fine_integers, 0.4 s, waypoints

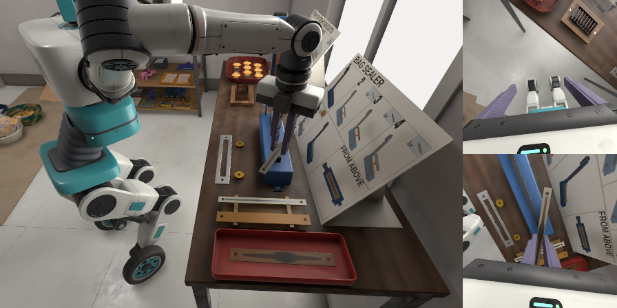R 286 -609 123, 1 0 -100, 28 -96 0, 17. L 373 6 210, 0 0 -100, 0 -100 0, 128. Base. Camera -115 -870 504, 51 55 -66, 74 -67 1
28581,-60902,12282,-31089,-4403,-131,1669,37286,619,20992,31400,6,-19,12800,0,0,0

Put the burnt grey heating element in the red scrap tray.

20719,-67817,11869,-31224,3165,28,865,37285,608,21005,31411,4,0,12800,-14,-2,-3
